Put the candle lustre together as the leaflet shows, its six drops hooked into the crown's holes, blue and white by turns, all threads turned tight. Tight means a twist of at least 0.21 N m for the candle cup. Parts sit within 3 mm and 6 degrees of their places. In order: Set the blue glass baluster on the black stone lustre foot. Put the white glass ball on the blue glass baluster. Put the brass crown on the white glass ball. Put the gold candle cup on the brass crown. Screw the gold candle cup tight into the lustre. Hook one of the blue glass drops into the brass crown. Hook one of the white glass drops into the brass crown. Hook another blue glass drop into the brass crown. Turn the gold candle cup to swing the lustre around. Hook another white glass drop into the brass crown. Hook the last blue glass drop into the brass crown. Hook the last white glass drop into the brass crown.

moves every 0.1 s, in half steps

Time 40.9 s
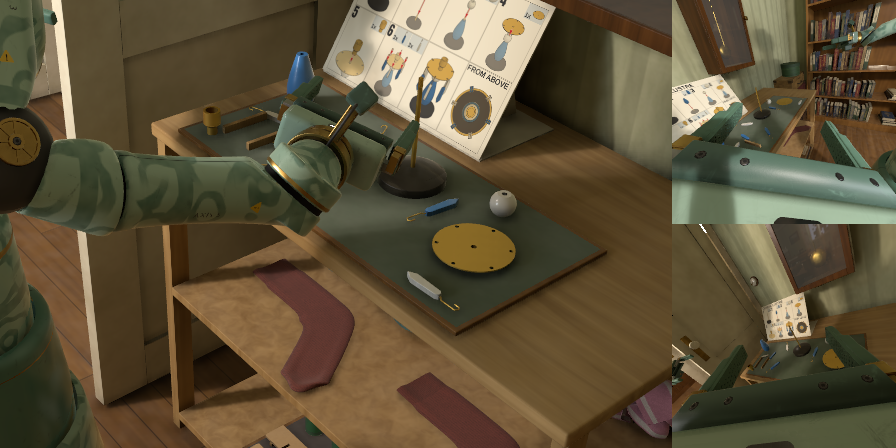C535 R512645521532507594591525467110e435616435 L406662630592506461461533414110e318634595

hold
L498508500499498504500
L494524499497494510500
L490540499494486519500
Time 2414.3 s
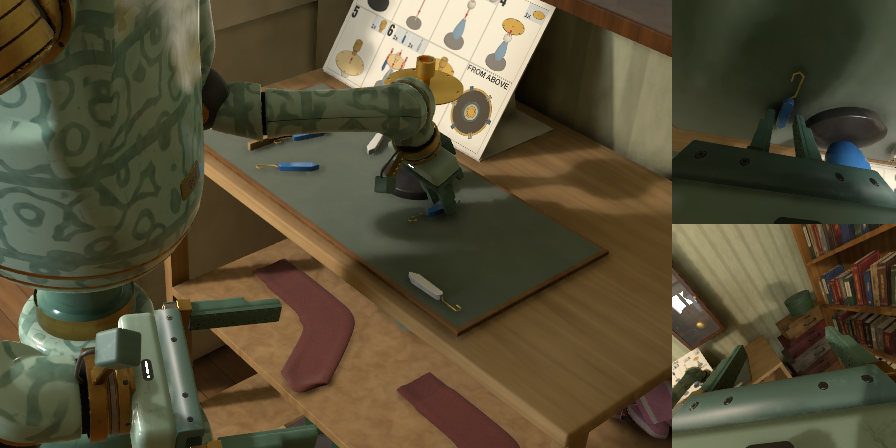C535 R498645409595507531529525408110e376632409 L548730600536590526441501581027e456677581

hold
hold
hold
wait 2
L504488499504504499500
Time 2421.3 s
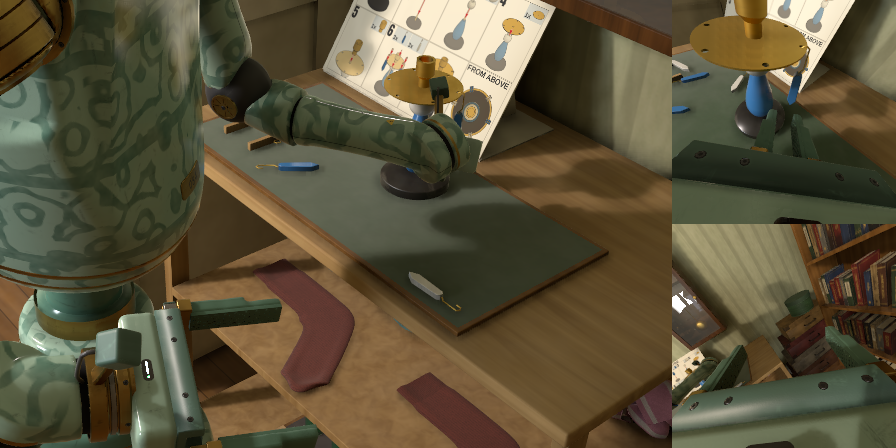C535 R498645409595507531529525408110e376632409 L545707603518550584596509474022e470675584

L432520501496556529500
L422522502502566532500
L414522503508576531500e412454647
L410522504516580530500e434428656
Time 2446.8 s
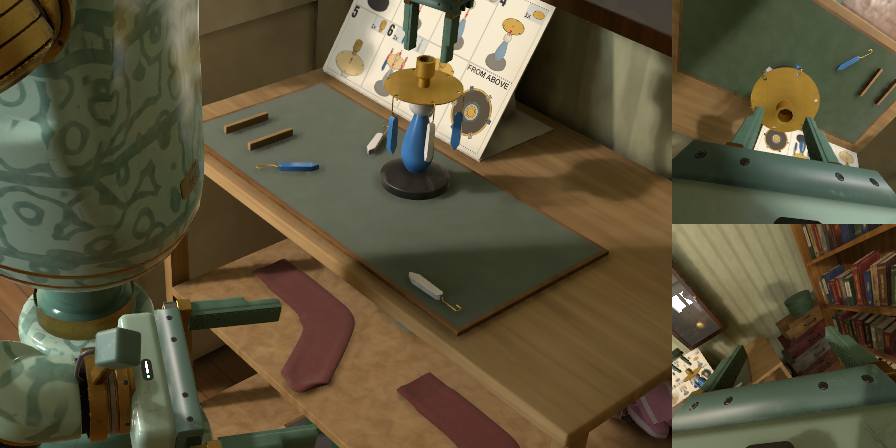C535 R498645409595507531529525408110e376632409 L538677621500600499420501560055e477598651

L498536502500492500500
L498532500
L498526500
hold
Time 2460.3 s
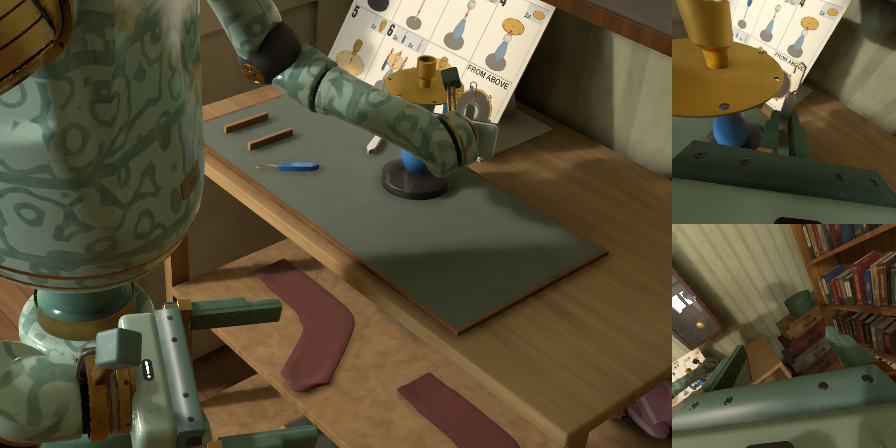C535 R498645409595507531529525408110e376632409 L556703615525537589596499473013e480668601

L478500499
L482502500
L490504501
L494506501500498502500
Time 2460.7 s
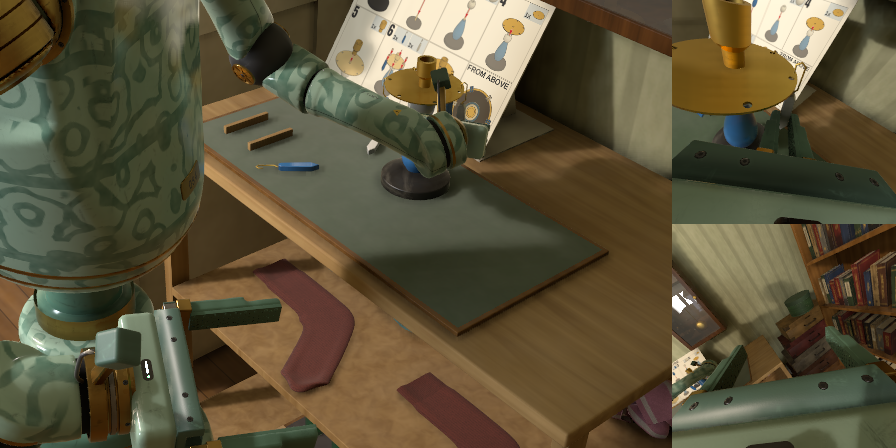C535 R498645409595507531529525408110e376632409 L553704615525537589596500473013e477669602

L498508500
L500508500500500500500
L500510500
L498510500
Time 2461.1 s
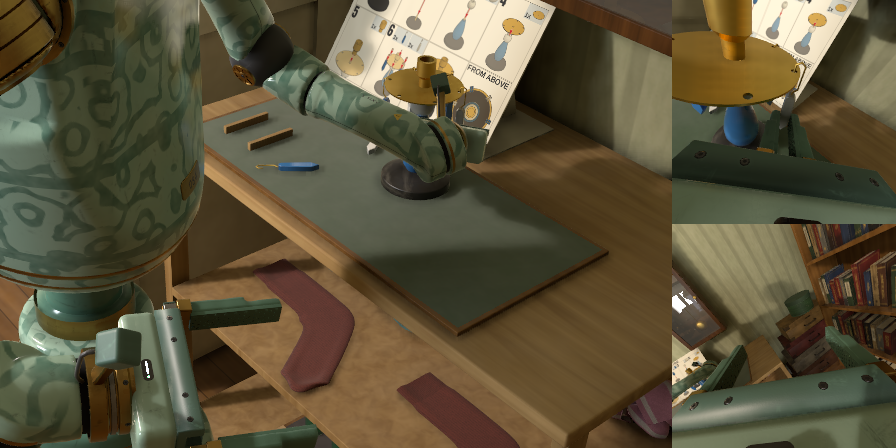C535 R498645409595507531529525408110e376632409 L552706615525537590596500473013e477669601

L498508500
L500506498
hold
L500500500
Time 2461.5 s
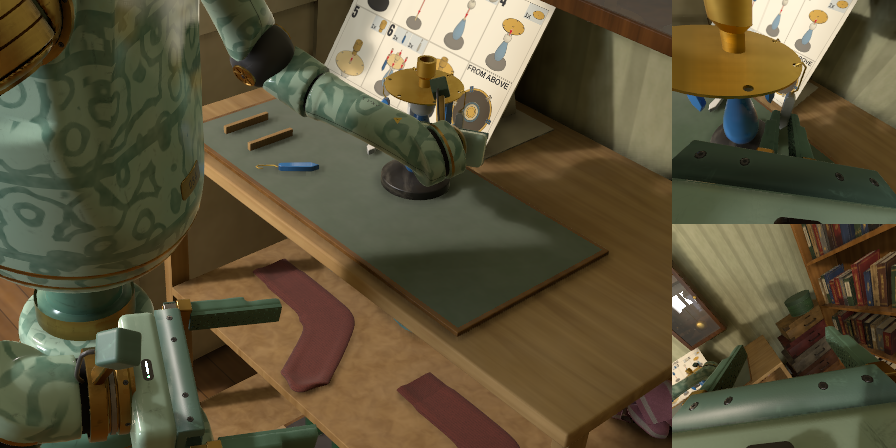C535 R498645409595507531529525408110e376632409 L552707615525537590596500473013e477669601

hold
hold
L500498500500500500510
L500498500500500500508
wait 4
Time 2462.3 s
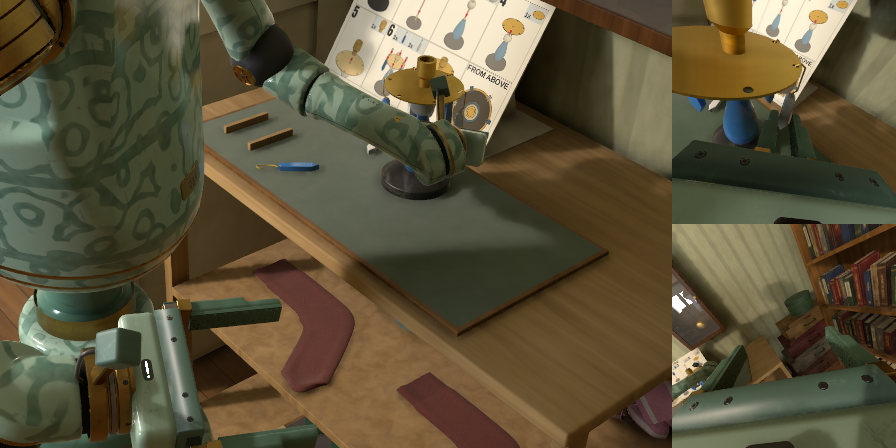C535 R498645409595507531529525408110e376632409 L552707615525537590596500473021e477669601

hold
hold
L499500494500494500500
L497500480500486500500
L498500466500478500500
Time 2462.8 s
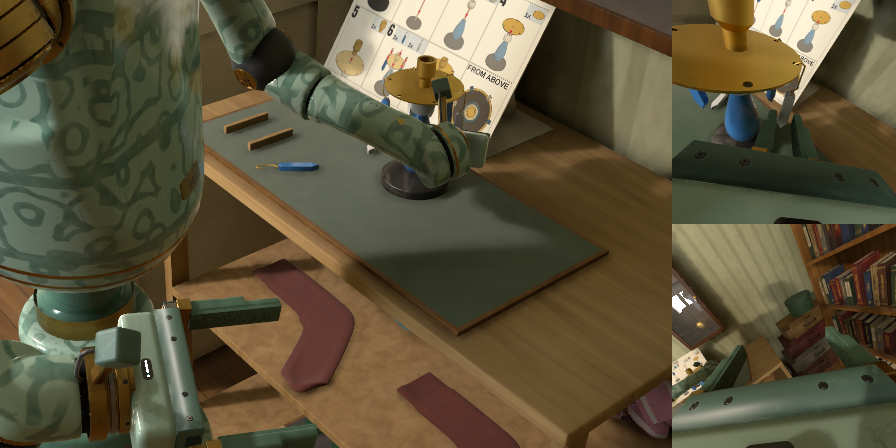C535 R498645409595507531529525408110e376632409 L552707613521537591597500478021e479670597

L500500458500474500500
L498500456496476499500
L493500463491482495500
L480500470481486490500
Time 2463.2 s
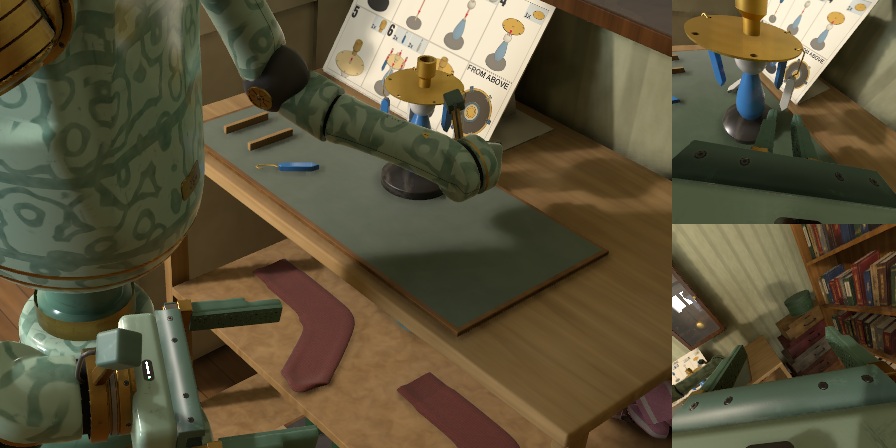C535 R498645409595507531529525408110e376632409 L552707604506540592600498494021e483670584

L466500472470490484500
L450502474458490475506
L436500476450488470500
L427500485445484467500
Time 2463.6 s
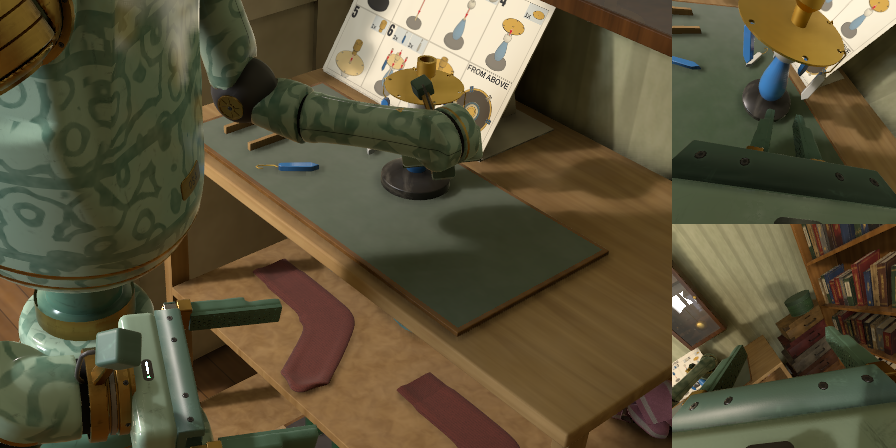C535 R498645409595507531529525408110e376632409 L542707599508563577598482505027e470675583

L421504496442478461500
L418508509444470457500e384506523
L420510521448462456500e383496529
L421510530452456458500
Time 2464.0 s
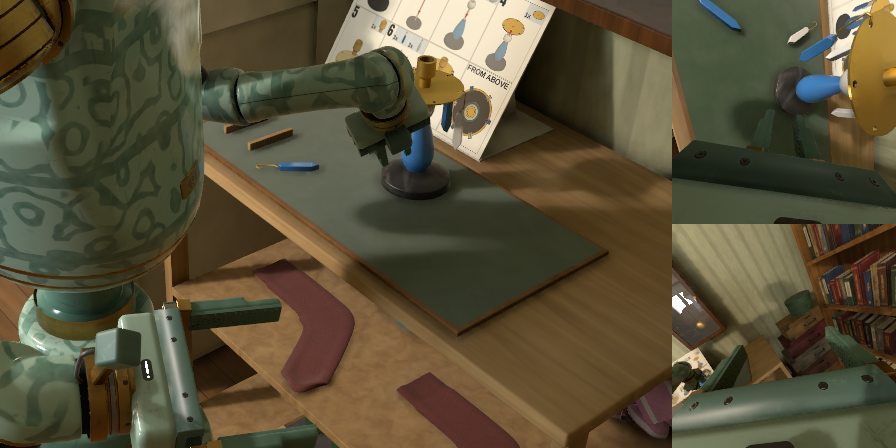C535 R498645409595507531529525408110e376632409 L525709600517585550585462536027e446677587

L422512536454452460500
L425514540455450462500
L425516546455448466500
L428516550455448468500
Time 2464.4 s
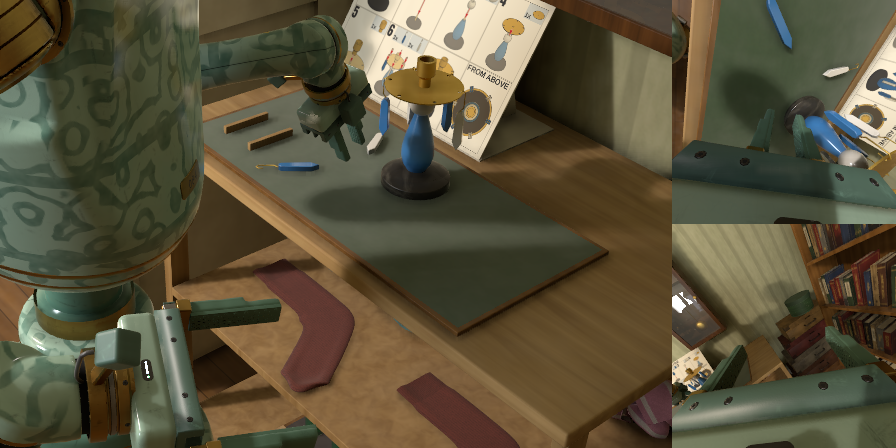C535 R498645409595507531529525408110e376632409 L509712609528592528553461575027e422671591

L428516552456446469500
L432516549456448473500
L439516546459452479500
L451516539463460483500
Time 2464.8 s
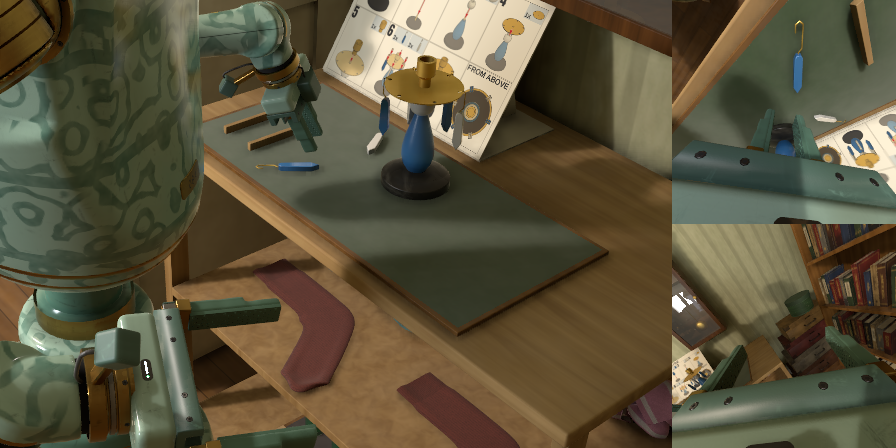C535 R498645409595507531529525408110e376632409 L495715619539591512514481597027e405662591

L460516533470466488500
L471516524477476491500
L482516516485484494500
L493512509492492497500
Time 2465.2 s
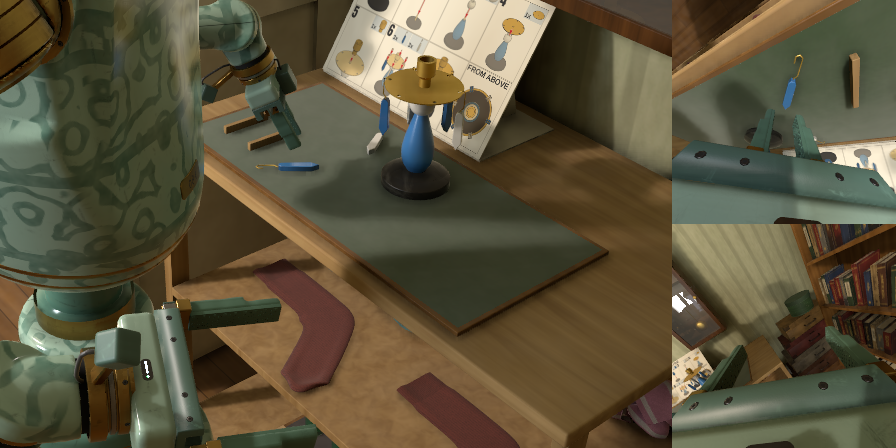C535 R498645409595507531529525408110e376632409 L488719625544590504494499600027e401658591

L497506504496496499500
hold
hold
hold
hold
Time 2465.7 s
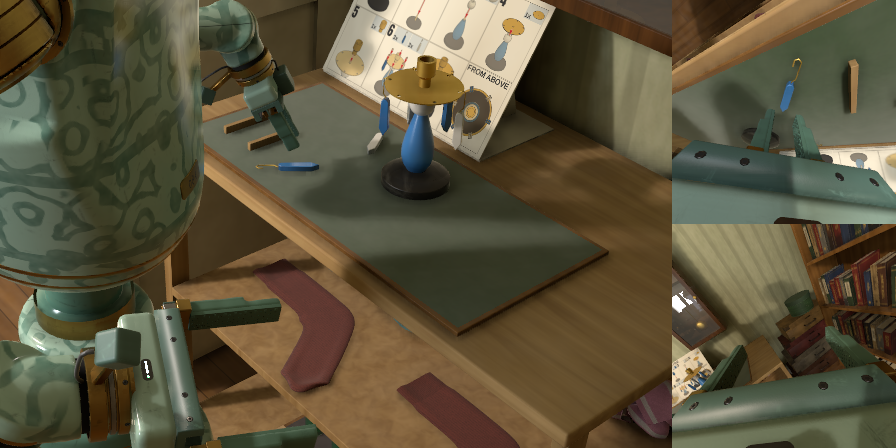C535 R498645409595507531529525408110e376632409 L488720625545589503492501600027e401658591

hold
hold
L506516501
L513534504500498500500
L519544504e527524492
